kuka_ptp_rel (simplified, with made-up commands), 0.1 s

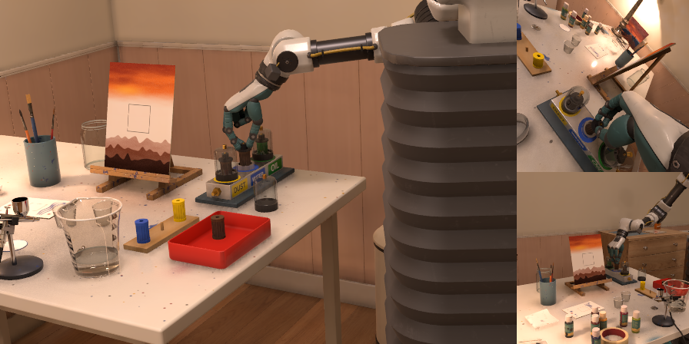R joints -5 37 91 32 -48 8, 422 -456 833, 0 0 -100, 100 -9 0, 6, tips 14 37 123, 24 60 126, 6 56 124, -10 41 57, -22 41 51. Torso joints 446. Base. Camera 205 1306 1338, 10 -95 -31, -99 -9 -6

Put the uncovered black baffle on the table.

PTP_REL {A1 -0.39, A2 0.76, A3 1.10, A4 0.18, A5 -0.52, A6 0.86}
GRIP(0.0)
SET_thumb({thumb_x -0.7, thumb_y -3.4, thumb_z 1.5})
SET_index({index_x 0.4, index_y 1.5, index_z 0.5})
SET_middle({middle_x 0.1, middle_y 1.1, middle_z 0.6})
